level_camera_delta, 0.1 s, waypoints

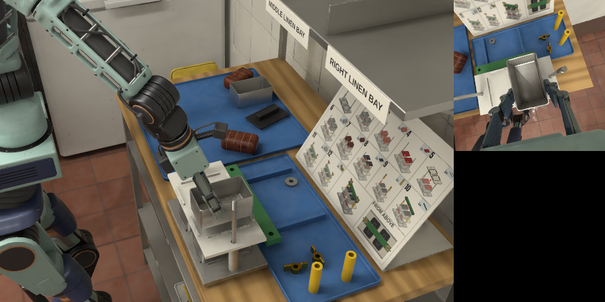R -34 792 811, 32 94 13, 37 0 -93, 71. Base. Camera 970, 0 64 77, 100 0 0

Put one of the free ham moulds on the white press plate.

R500516500500500500492 B500500500
